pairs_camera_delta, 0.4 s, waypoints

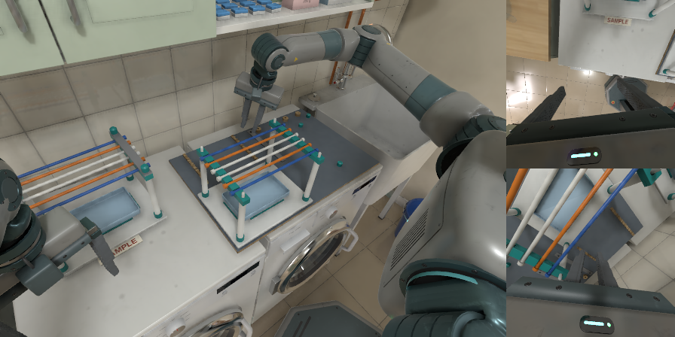R -11 -137 878, -20 56 80, -91 -41 6, 28. L -286 209 433, -7 71 70, 57 -55 61, 128. Base. Camera 736, 7 -71 -70

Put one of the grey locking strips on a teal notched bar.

R: position x=+20 y=-3 z=+114 rotation rx=+1.5 ry=-16.3 rz=-26.5 grip=+8 | L: position x=+0 y=+0 z=+0 rotation rx=+0.0 ry=-0.1 rz=+0.0 | base forward=+0 left=+0 turn_left=+0.0
